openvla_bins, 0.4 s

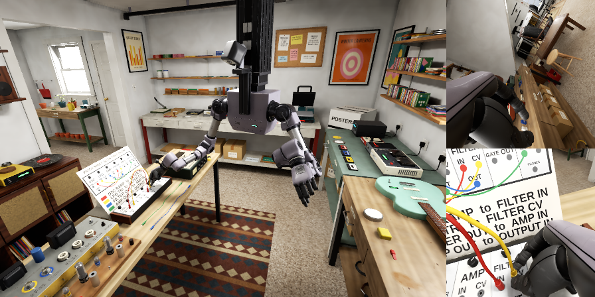R -490 239 1460, -32 92 -23, -67 -4 75, 0, tips 13 37 124, 21 55 126, 5 45 63, -12 43 56, -28 40 51. L 318 200 818, 37 93 -3, 35 -11 93, 7, tips 15 -31 124, 22 -62 126, 5 -44 74, -11 -40 66, -27 -38 60. Base. Camera 1678, -3 -92 -38

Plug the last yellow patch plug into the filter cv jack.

128 131 132 133 128 128 0 128 128 128 128 128 128 128 128 128 128 128 128 128 128 128 128 128 128 128 128 128 17 128 128 128 128 128 128 128 128 128 128 128 128 128 128 128 128 128 128
